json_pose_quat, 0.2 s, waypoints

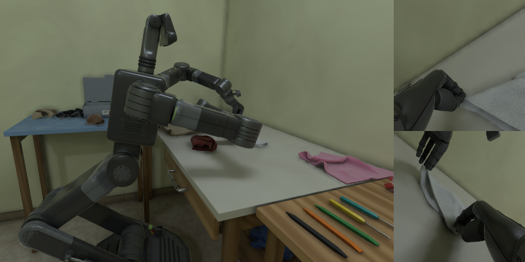R 454 95 829, 33 6 -94, 93 17 34, 0, tips 14 51 120, 21 54 125, 4 52 124, -13 50 122, -27 52 109. L 550 296 865, 0 0 -100, -92 -39 0, 0, tips 14 -45 123, 21 -49 125, 4 -48 125, -13 -47 122, -28 -49 110. Base. Camera 105 -900 1139, 17 95 -26, 99 -17 4
{"right": {"position": [0.454, 0.095, 0.829], "rotation": [0.112, 0.630, 0.757, 0.131], "gripper": 0.000, "thumb": [0.014, 0.051, 0.120], "index": [0.021, 0.054, 0.125], "middle": [0.004, 0.052, 0.124], "ring": [-0.013, 0.050, 0.122], "little": [-0.027, 0.052, 0.109]}, "left": {"position": [0.550, 0.296, 0.865], "rotation": [0.001, 0.835, -0.550, 0.002], "gripper": 0.000, "thumb": [0.014, -0.045, 0.123], "index": [0.021, -0.049, 0.125], "middle": [0.004, -0.048, 0.125], "ring": [-0.013, -0.047, 0.122], "little": [-0.028, -0.049, 0.110]}, "base": [0.000, 0.000, 0.000]}

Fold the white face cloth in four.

{"right": {"position": [0.457, 0.093, 0.843], "rotation": [0.093, 0.624, 0.768, 0.112], "thumb": [0.018, 0.068, 0.110], "index": [0.019, 0.037, 0.118], "middle": [0.005, 0.047, 0.121], "little": [-0.027, 0.051, 0.109]}, "left": {"rotation": [0.001, 0.835, -0.551, 0.002], "thumb": [0.019, -0.073, 0.108], "index": [0.019, -0.031, 0.117], "middle": [0.005, -0.040, 0.120], "little": [-0.027, -0.049, 0.110]}}
